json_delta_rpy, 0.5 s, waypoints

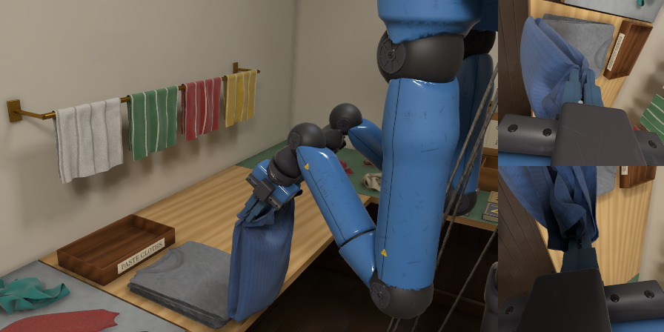R 423 -125 328, 56 0 -83, 83 1 56, 4. L 419 102 328, 56 1 -83, 83 1 56, 7. Base. Camera -65 910 769, 49 -81 -33, -85 -52 2

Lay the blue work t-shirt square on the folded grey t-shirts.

{"right": {"position": {"x": 37.5, "y": -1.5, "z": -14.4}, "rotation": {"roll": 0.0, "pitch": 0.1, "yaw": 0.1}, "grip": 0.00}, "left": {"position": {"x": 36.4, "y": -0.8, "z": -14.2}, "rotation": {"roll": -0.2, "pitch": 0.2, "yaw": 0.1}, "grip": 0.06}, "base": {"forward": 0.4, "left": -0.2, "turn_left": 0.0}}
